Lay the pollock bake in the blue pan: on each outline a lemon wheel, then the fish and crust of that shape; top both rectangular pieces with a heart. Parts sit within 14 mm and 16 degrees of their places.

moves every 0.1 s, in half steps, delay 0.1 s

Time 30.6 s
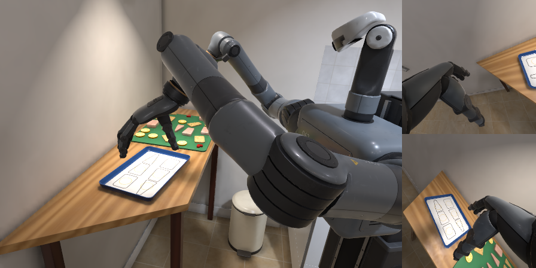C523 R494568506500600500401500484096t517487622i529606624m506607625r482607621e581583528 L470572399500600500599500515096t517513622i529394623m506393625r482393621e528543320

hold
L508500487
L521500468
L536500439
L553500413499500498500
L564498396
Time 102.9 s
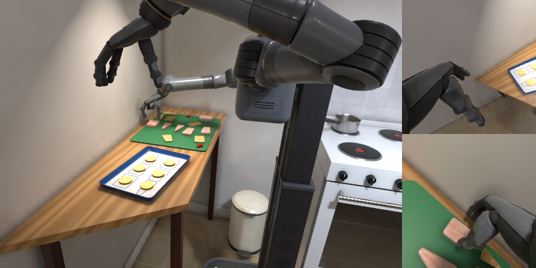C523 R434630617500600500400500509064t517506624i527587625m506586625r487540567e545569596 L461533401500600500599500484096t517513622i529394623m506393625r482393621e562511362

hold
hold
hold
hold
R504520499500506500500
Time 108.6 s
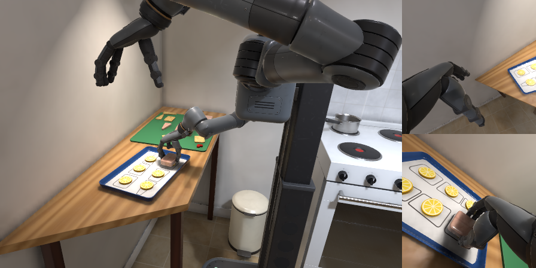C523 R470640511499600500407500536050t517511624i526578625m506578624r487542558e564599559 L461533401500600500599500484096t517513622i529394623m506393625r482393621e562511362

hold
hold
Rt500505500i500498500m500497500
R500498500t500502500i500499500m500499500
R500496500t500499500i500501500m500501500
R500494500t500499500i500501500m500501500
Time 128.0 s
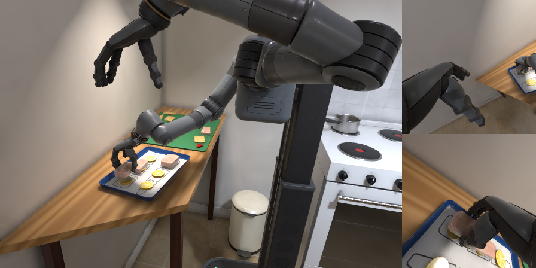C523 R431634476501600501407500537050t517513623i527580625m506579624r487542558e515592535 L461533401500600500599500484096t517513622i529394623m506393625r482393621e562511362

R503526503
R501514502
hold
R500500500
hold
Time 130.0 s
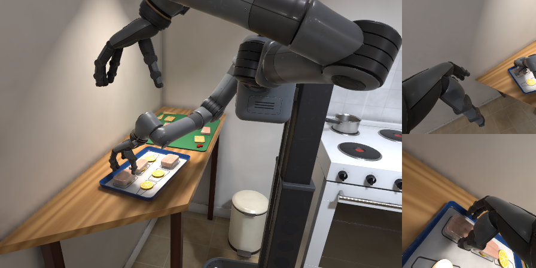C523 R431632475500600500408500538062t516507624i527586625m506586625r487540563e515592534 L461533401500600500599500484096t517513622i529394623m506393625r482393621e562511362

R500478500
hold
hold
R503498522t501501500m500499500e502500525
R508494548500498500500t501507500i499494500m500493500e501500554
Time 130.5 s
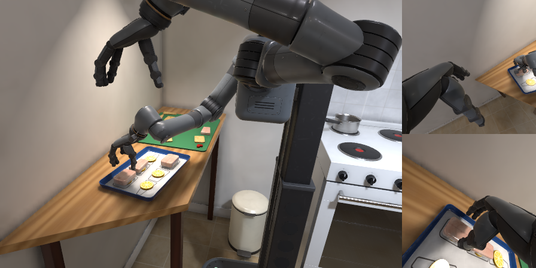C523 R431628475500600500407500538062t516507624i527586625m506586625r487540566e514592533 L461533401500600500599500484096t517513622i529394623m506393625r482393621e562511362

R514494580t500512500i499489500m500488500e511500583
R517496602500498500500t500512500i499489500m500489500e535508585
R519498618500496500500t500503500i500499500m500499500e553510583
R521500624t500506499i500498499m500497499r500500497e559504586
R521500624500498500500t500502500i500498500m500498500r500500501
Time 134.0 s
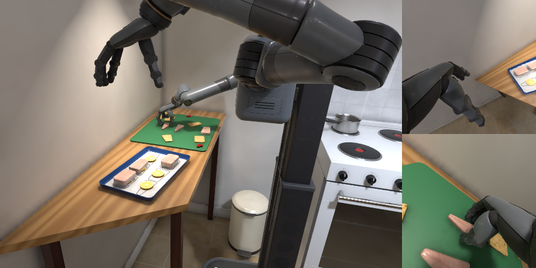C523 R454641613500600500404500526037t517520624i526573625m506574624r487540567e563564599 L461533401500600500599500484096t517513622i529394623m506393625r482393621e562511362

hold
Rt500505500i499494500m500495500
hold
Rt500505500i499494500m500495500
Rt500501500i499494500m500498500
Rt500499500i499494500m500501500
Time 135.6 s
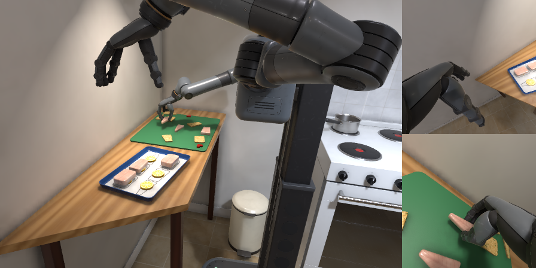C523 R454631613500600500404500526025t517525623i525565625m506568625r487540561e565558602 L461533401500600500599500484096t517513622i529394623m506393625r482393621e562511361

R498500501
Rr500501499
R501496496500494500500
R501488483500484500500
R498484469500472500500
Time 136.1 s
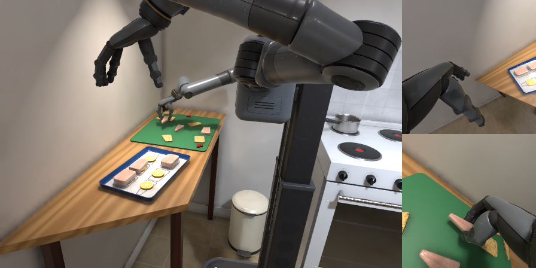C523 R454631613500600500403500523025t517525624i525565625m506568625r487541558e564558602 L461533401500600500599500484096t517513622i529394623m506393625r482393621e562511361

R497488454501458502500
R496492444501448502500
R497494440500444500500
R496494438500442500500
R495496436498440501500
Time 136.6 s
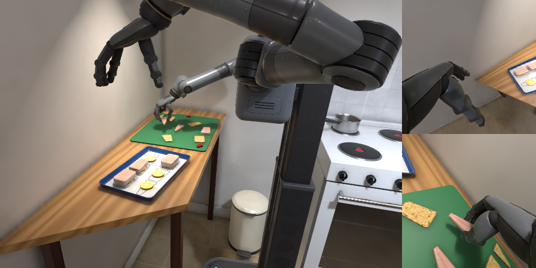C523 R453628599500600501402500480025t517525624i525565625m506568625r487541558e561548605 L461533401500600500599500484096t517513622i529394623m506393625r482393621e562511362

R495498436497442499500
R495500436499440498500
R497500435500440500500
R497500435498440501500
R495500436500440500500
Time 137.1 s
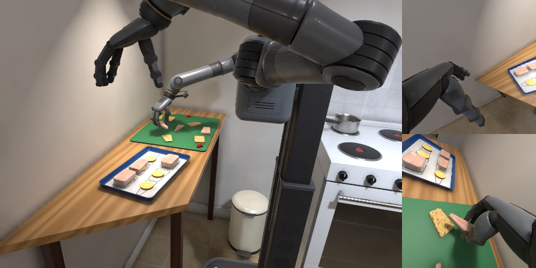C523 R452628582500600501427500431025t517525624i525565625m506568625r487541558e553549605 L461533401500600500599500484096t517513622i529394623m506393625r482393621e562511362

R495500436500440500500
R495498436500442500500
R496498438499442498500
R497500435499440498500
R497500435498442501500
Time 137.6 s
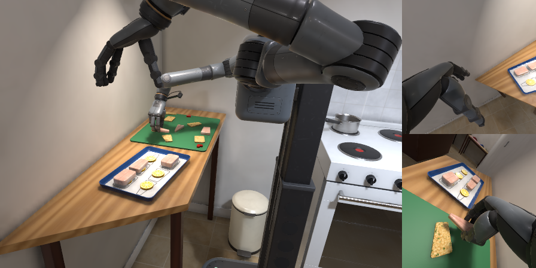C523 R451628565500600501474501403025t517525624i525565625m506568625r487541558e541558601 L461533401500600500599500484096t517513622i529394623m506393625r482393621e562511362

R497500435498442501500
R496500438500442500500
R495500436500440500500
R497500435500442500500
R497500435500442500500
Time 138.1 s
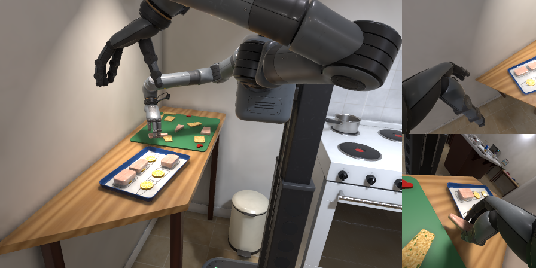C523 R450628548500600500529500404025t517525624i525565625m506568625r487541558e525564593 L461533401500600500599500484096t517513622i529394623m506393625r482393621e562511362

R497500435500440500500
R497502435500440500500e437500452
R498506437500442500500
R497510440500444500500
R497514442500446500500
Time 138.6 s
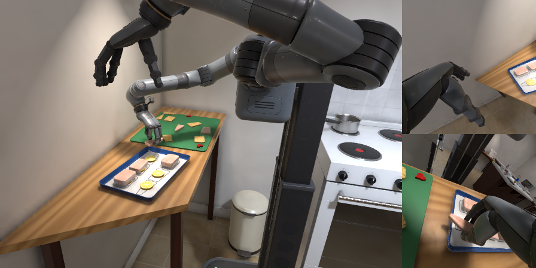C523 R450629531500600500575500434025t517525624i525565625m506568625r487541558e509565581 L461533401500600500599500484096t517513622i529394623m506393625r482393621e562511362

R499520448500452500500
R500532458501462502500
R501538470501474502500
R500540487
R499532498500498500500
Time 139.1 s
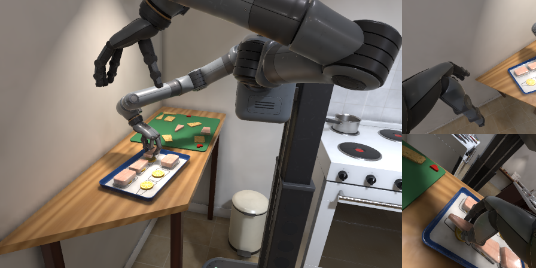C523 R449637520500600501594500465025t517525624i525565625m506568625r487541558e499568567 L461533401500600500599500484096t517513622i529394623m506393625r482393621e562511362

R501522502
hold
R500502500
hold
hold
Rt501505499i500497499m500497499
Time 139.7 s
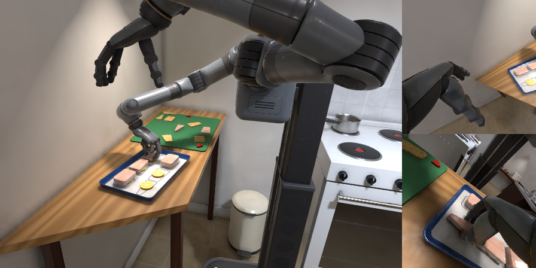C523 R449641520500600501594500465025t516525624i525565625m506568625r487541558e498569564 L461533401500600500599500484096t517513622i529394623m506393625r482393621e562511362

R500500500t500502500i500499500m500499500
R500498500t500499500i500501500m500501500
Rt500499500i500502500m500502500
R500496500t500498500i500502500m500502500
R500490500t500498500i500503500m500502500
R500470500t500495500i501507500m500505500r500500501
R504452507t500490500i501512500m500510500r500499504
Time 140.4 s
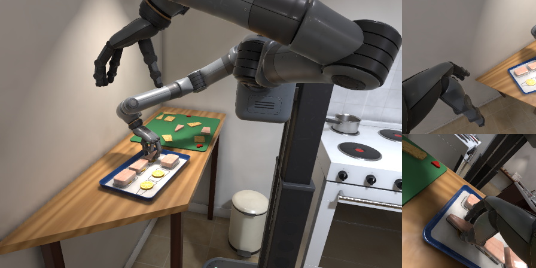C523 R449640520500600500594500465030t516522624i525567625m506570625r487541558e499569565 L461533401500600500599500484096t517513622i529394623m506393625r482393621e562511362

R527446537500496500500t500490500i501513500m500511500r500499506
R555452568500492500500r500499506e545478584
R574468593500492500500r500500504
R582484605499492498500
R585496607499490498500r500500501
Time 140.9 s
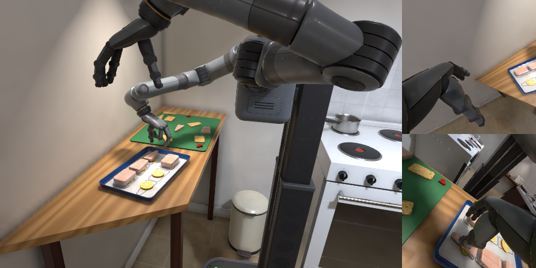C523 R458628532499600501595501469054t516512624i527582625m506582625r487540565e508564581 L461533401500600500599500484096t517513622i529394623m506393625r482393621e562511362

R582500605499490498500r500500501
R582500605499490498500
R582500605499490498500
R582500605500490500500
R583500607502490499500
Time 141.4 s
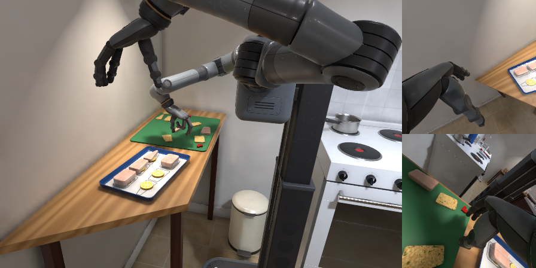C523 R481627561499600500597500477055t516511624i527582625m506583625r487540567e531554600 L461533401500600500599500484096t517513622i529394623m506393625r482393621e562511362

R582500605502490499500e573426530
R579502602500490500500e564426521
R570504588499490498500e551434512
R559506575501492497500e538448506
R546512561502494499500e526466502
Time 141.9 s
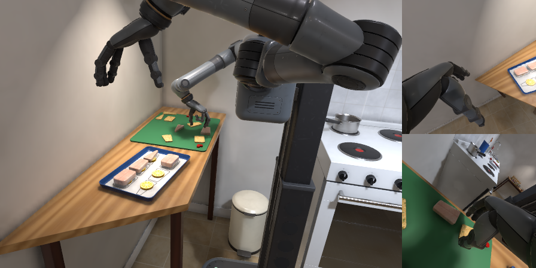C523 R502628588499600500599501486055t516511624i527582625m506583625r487540567e550536607 L461533401500600500599500484096t517513622i529394623m506393625r482393621e562511362

R534518544e519484500
R518514521500498500500
hold
R501500502m500499500
hold
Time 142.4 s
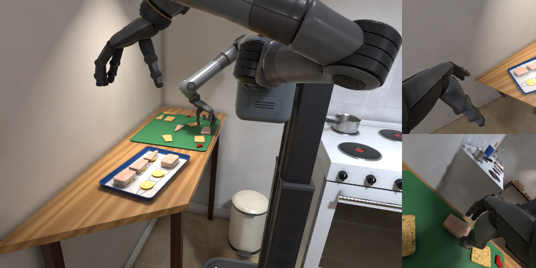C523 R510631597500600500599500490055t516511624i527582625m506583625r487540567e554531608 L461533401500600500599500484096t517513622i529394623m506393625r482393621e562511362

hold
R508508504500504500500
R514516510500506500500
R511524509
R505528503
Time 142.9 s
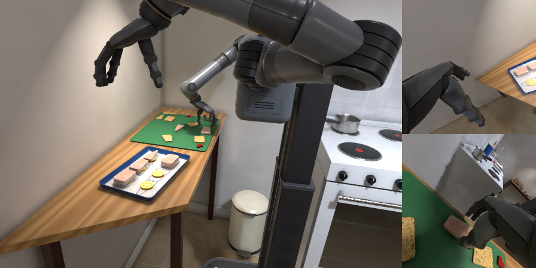C523 R511633598500600500599500487055t516511624i527582625m506582625r487540567e555531608 L461533401500600500599500484096t517513622i529394623m506393625r482393621e562511362

R502532499
R500530500
R499522498
R500514500
hold
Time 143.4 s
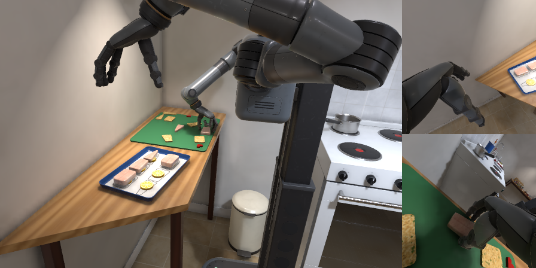C523 R512640599500600500599500487055t516511624i527582625m506582625r487540567e554537607 L461533401500600500599500484096t517513622i529394623m506393625r482393621e562511362

hold
hold
Rt501505500i500495500m500494500
hold
Rm500494500
Rt500504500i499494500m500494500
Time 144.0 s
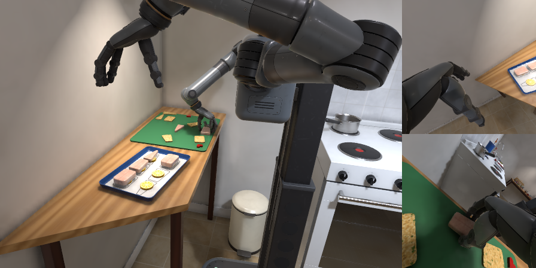C523 R512641599500600500599500487048t517514624i526579625m506578625r487540567e554537607 L461533401500600500599500484096t517513622i529394623m506393625r482393621e562511362

Rt500499500m500499500
Ri499494500
Ri500497500
Rt500506499i500498499m500496498r500500499
Rt500510499i500498499m500494498r500500497
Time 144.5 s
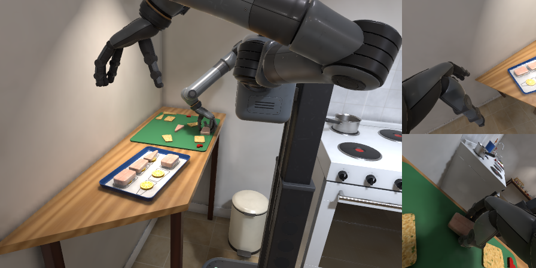C523 R512641599500600500599500487045t517513624i526573625m506576625r487540567e554537607 L461533401500600500599500484096t517513622i529394623m506393625r482393621e562511362

Rt500509499m500495499
R500494500i500497499r500500497
R499484498r500500497
R499466498r500500497
R500448500i500497500r500500497
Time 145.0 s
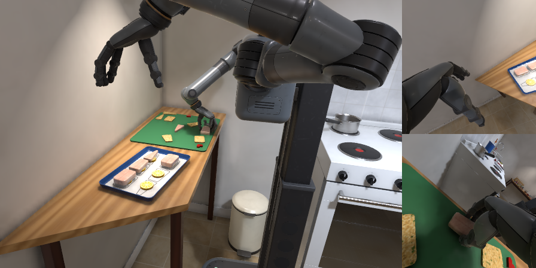C523 R512639599500600500599500487042t517515623i526573624m506574625r487540563e554536607 L461533401500600500599500484096t517513622i529394623m506393625r482393621e562511362

R500452500
R500474500t501507499r500501498
hold
hold
hold
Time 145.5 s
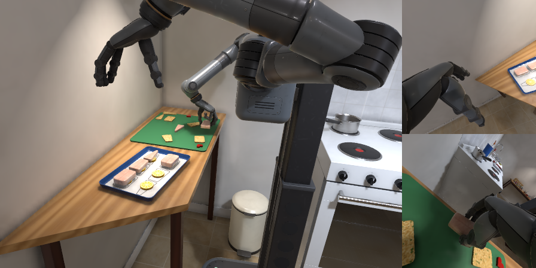C523 R512631599500600500599500487042t517515623i526573625m506574625r487541559e555529608 L461533401500600500599500484096t517513622i529394623m506393625r482393621e562511362

hold
R494492487500510500500
R487484473499524498500
R479484456501538497500
R473490444502550499500
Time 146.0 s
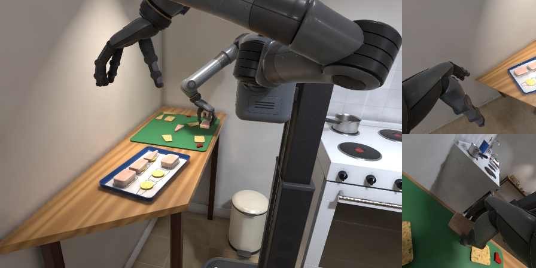C523 R511629596500600500598500479042t517515623i526573625m506574625r487541559e555529608 L461533401500600500599500484096t517513622i529394623m506393625r482393621e562511362

R470494436500558500500
R467496433498560501500
R468498431500562500500
R468498431500562500500
R468498431500562500500
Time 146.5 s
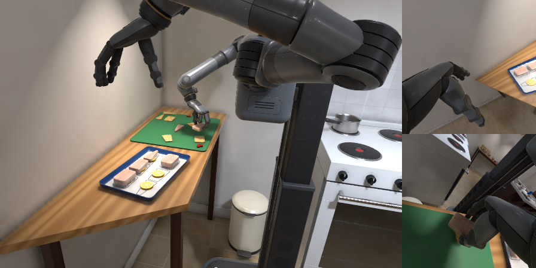C523 R503628579500600501575500433042t517515623i526573625m506574625r487541559e553532608 L461533401500600500599500484096t517513622i529394623m506393625r482393621e562511362

R466498429498562501500
R466500431498562501500
R468500431500562500500
R468500431501562502500e502494499
R468500431501562502500e500492500
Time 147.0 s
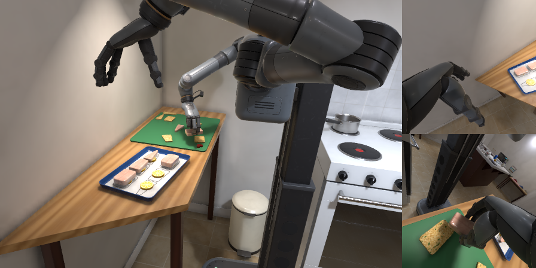C523 R494628561501600501527500404042t517515623i526573625m506574625r487541559e554533608 L461533401500600500599500484096t517513622i529394623m506393625r482393621e562511362

R468500431501562502500
R470500430501560502500
R471500432498558501500
R471498434498556501500
R473498431499556503500e518568492
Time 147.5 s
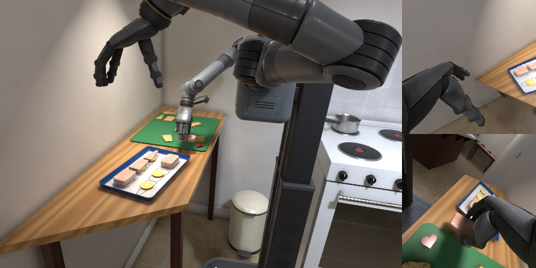C523 R486628544501600501476502403042t517515623i526573625m506574625r487541559e553535608 L461533401500600500599500484096t517513622i529394623m506393625r482393621e562511362

R472498429499556503500e533608480
R472498429501560502500
R468498431501562502500
R466498431501562502500
R466500429503562501500
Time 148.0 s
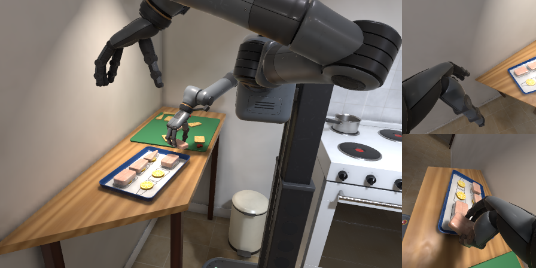C523 R478628524501600500426501433042t517515623i526573625m506574625r487541559e559562600 L461533401500600500599500484096t517513622i529394623m506393625r482393621e562511361

R466500429503562501500
R466500429503562501500
R467502429503562501500
R467504429503562501500
R468508431503560501500e458554383
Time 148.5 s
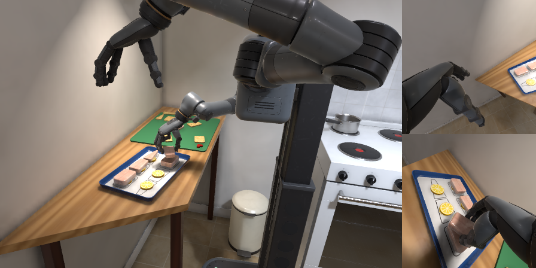C523 R468628506501600500401501484042t517515623i526573625m506574625r487541559e556593573 L461533401500600500599500484096t517513622i529394623m506393625r482393621e562511362

R471512434503556501500e458538389
R476522441503550501500e467524403
R480534452500540500500e468512431
R488540470500524500500e476504466
R496542489500510500500e492500490
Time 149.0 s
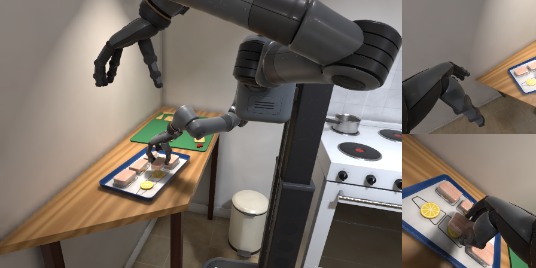C523 R461634490501600500405500532042t517515623i526573625m506574625r487541559e546602546 L461533401500600500599500484096t517513622i529394623m506393625r482393621e562511362

R500532500e503500501
R501518502
R501508502
hold
hold
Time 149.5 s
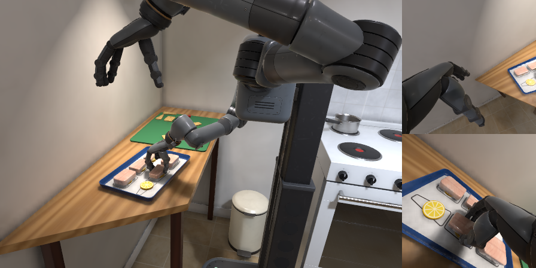C523 R460640488500600500407500537042t517515623i526573625m506574625r487541559e545602545 L461533401500600500599500484096t517513622i529394623m506393625r482393621e562511362

hold
R500500500t500506500r500501499
R500498500t500503500i500499500m500498500
Rt500499500i500501500m500501500r500499500
R500496500r500499501
R500494500t500499500i500502500m500502500
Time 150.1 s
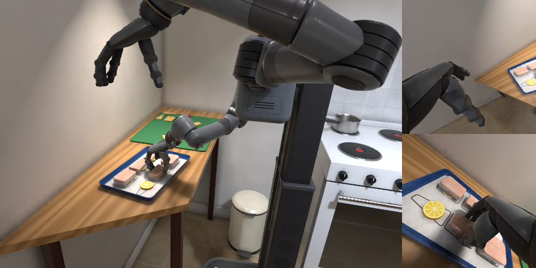C523 R460640488500600500407500537043t517515624i526573625m506574625r487542558e545602545 L461533401500600500599500484096t517513622i529394623m506393625r482393621e562511362

R500490500t500498500i500503500m500502500
R501474502t500496500i500504500m500504500
R501454508i500504500m500504500
R503448539t500499500i500505500m500504500r500499504
R507454578t500502500r500499505e522492552
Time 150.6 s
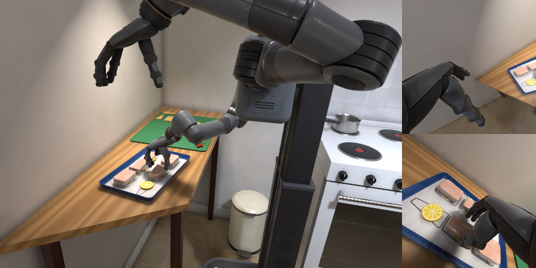C523 R461635489500600500407500537051t517510623i526578625m506579625r487541559e545602545 L461533401500600500599500484096t517513622i529394623m506393625r482393621e562511362

R511472608500498500500r500499506e538486576
R512486625r500500504e552478584
R512496629500498500500
R512498629
R512500625r500500501
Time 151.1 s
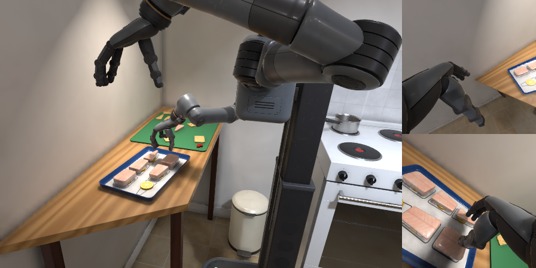C523 R463628517500600500406500535053t517512623i527581625m506581625r487540566e557598564 L461533401500600500599500484096t517513622i529394623m506393625r482393621e562511362

R513500626503498501500e560450571
R513500626e557444567
R514500628500498500500
R512500629500498500500
R513500626
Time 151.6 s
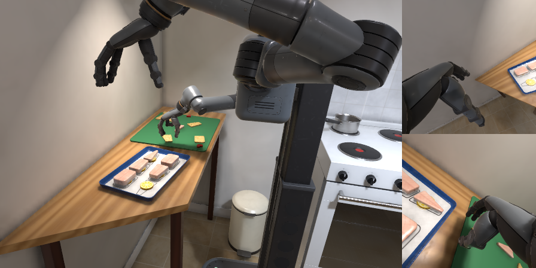C523 R466627547500600500406500533053t517512623i527581625m506581625r487540567e573584581 L461533401500600500599500484096t517513622i529394623m506393625r482393621e562511362

R513500626502498499500
R512500625
R513502626501498502500e525440532
R513504620
R511504608
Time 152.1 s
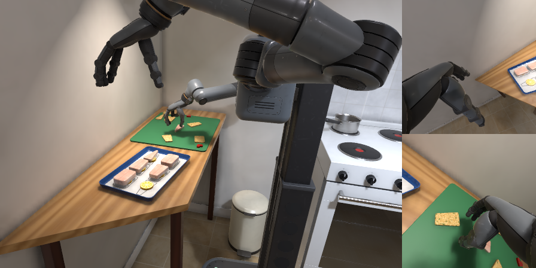C523 R470628584500600500405500531053t517512623i527581625m506581625r487540567e583568591 L461533401500600500599500484096t517513622i529394623m506393625r482393621e562511362

R510508592502500499500
R507516570502498499500
R504520549
R502514525
R503506508
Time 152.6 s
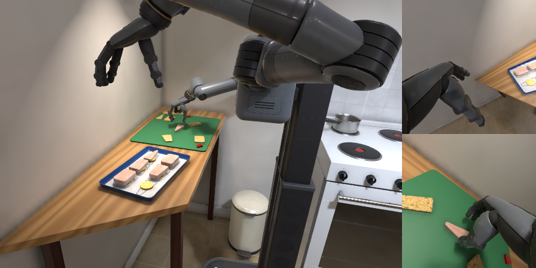C523 R472631607500600500404500529053t517512623i527581625m506581625r487540567e584560596 L461533401500600500599500484096t517513622i529394623m506393625r482393621e562511362

hold
hold
R501522497t500503500i500497500m500497500
R502542499t500502500i500499500m500499500
R502544499t500506500i500497500m500497499r500500498
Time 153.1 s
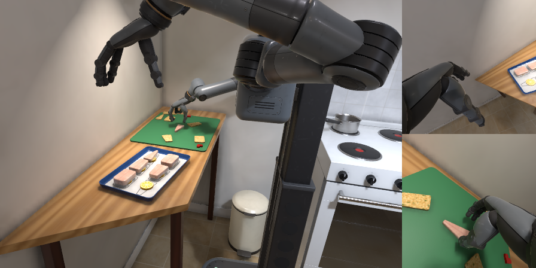C523 R472633608500600500404500530052t517513623i527581625m506581625r487540567e583562595 L461533401500600500599500484096t517513622i529394623m506393625r482393621e562511362

R500534500t500504500i500497500m500496500r500501500
R502522499i500498500m500498500r500500499
R502514499i500498500m500499500r500500501
Rt500502500i500498500m500499500
Rt500506499i500496499m500497499r500500498
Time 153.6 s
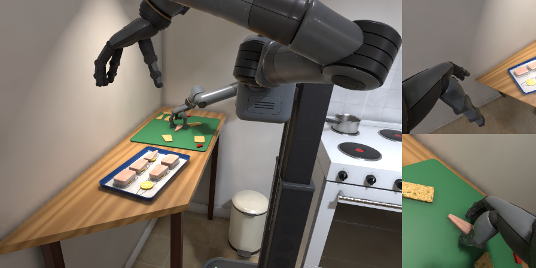C523 R473641608500600500404500530043t517518623i526577625m506577625r487540566e582566593 L461533401500600500599500484096t517513622i529394623m506393625r482393621e562511362

Rt500499500i500499500m500499500r500500501
Rt500498500r500500501
Rt500501500i500498500m500498500
R500500500t500504500i500495500m500495500
hold
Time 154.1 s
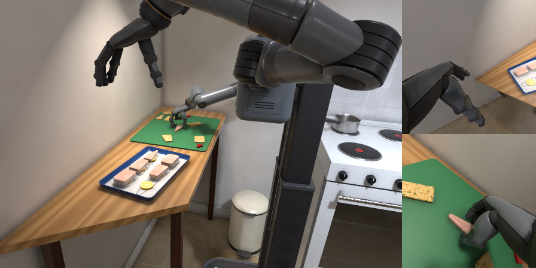C523 R473641608500600500404500530038t517519623i526574625m506575624r487540567e582567593 L461533401500600500599500484096t517513622i529394623m506393625r482393621e562511362

Rt500504500i500496500m500496500
Rt500503500i500495500m500495500
Rt500503500
Rt500498500i500495500m500501500
Ri500495500m500501500
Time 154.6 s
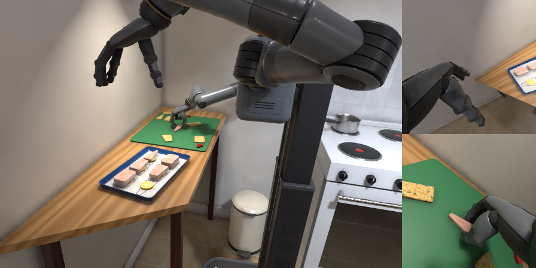C523 R473641608500600500404500530028t517523623i525567625m506569625r487540567e582567593 L461533401500600500599500484096t517513622i529394623m506393625r482393621e562511362

Ri500495500
Rt500504500i500499500m500498500r500500499
R500498500t500507499m500497499r500500497
R500488500t500506499i500501499
R500476500i500498499m500497499r500500497
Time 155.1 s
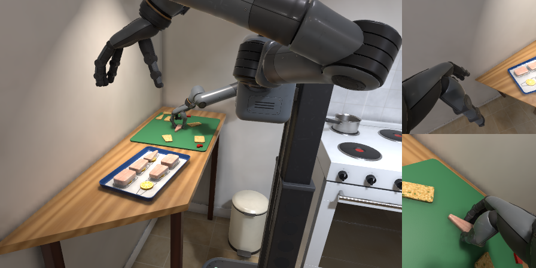C523 R473641608500600500404500530027t517523623i525565625m506568624r487540565e582566593 L461533401500600500599500484096t517513622i529394623m506393625r482393621e562511362

R500456500i500497499r500500497
R500446500t500504500
R500462500r500501498
R500486500t501505500
Rr500501499
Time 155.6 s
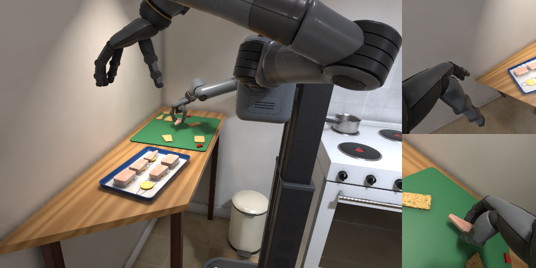C523 R473631608500600500405500530026t517523624i525565624m506568624r487541561e584561595 L461533401500600500599500484096t517513622i529394623m506393625r482393621e562511362

Rt501506499r500500499
R499498496
R497490478r500500499
R492482452
R487484418500502500500e497522491
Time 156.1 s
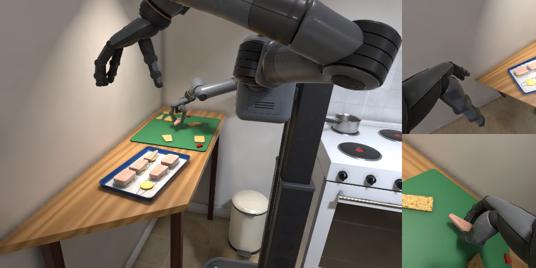C523 R472630604500600500404500530026t517524624i525565624m506568624r487541560e584561595 L461533401500600500599500484096t517513622i529394623m506393625r482393621e562511362

R484488389r500500499
R481494374t500506499i500497500m500497500
R479498368498502501500i500496499r500501499
R480500365m500497499
R480500365497502499500
